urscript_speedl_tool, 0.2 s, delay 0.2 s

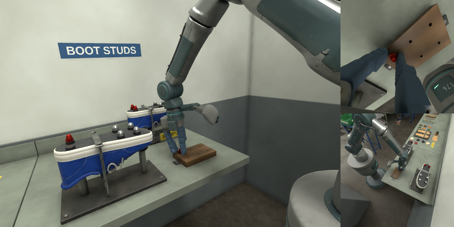R 27 319 637, 13 99 -7, 88 -14 -45, 23. Camera 353, -2 25 97, 100 7 0

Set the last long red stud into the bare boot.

speedl(in_tool([0.000, 0.000, 0.000, 0.00, 0.00, 0.00]), a=5)
rq_move(226)
